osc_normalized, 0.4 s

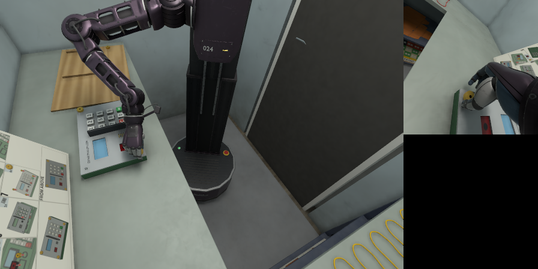R 425 -234 901, 4 5 -100, 100 8 4, 23, tips 7 12 104, 13 60 105, 5 36 62, -8 34 55, -18 32 50. Base. Camera 810 -27 1501, -64 0 -77, -8 99 7

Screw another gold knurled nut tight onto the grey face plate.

[-0.111, -0.128, -0.002, -0.125, 0.109, 0.006, 0.60, -0.003, -0.002, 0.000, 0.000, 0.000, 0.000, 0.000, 0.000, 0.000, 0.000, 0.000, 0.000, 0.000, 0.000, 0.000, 0.000, 0.002, 0.003]
